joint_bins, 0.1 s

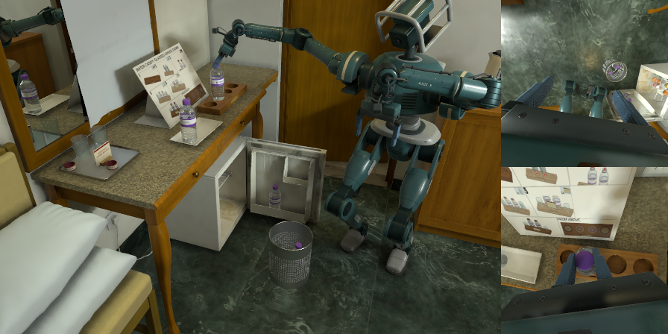R joints 51 113 -48 62 -85 68 -170, 240 -835 963, 32 -45 -84, -81 -59 0, 30. L joints 115 23 -95 84 112 -97 62, 474 81 961, 0 0 -100, 0 -100 0, 110. Torso joints 226. Base. Camera 1659 496 1580, -67 -53 -53, -62 79 0

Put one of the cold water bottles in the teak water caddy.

129 128 126 129 128 127 128 34 128 128 128 128 128 128 128 255 128 128 128 128
